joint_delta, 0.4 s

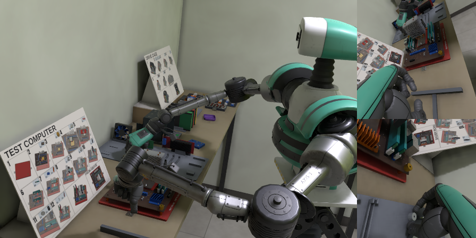R joints 63 58 -83 74 87 -25 -39, 596 -347 843, 27 -21 -94, 71 71 4, 11, tips 15 28 124, 15 65 125, 6 44 75, -10 41 66, -21 39 59. L joints 60 47 -55 81 97 -74 -56, 526 194 967, 0 0 -100, -18 98 0, 8, tips 18 -30 107, 18 -64 108, 7 -44 74, -10 -41 66, -22 -39 60. Torso joints 320. Base. Camera 434 1057 1565, -1 -94 -35, -99 -3 10

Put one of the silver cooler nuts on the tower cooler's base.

R500500500500500500500491t500506500i500495500m500500500r500500500l500500500 L500500500500500500500499t501500499i500500500m500500500l500499500 B500500500
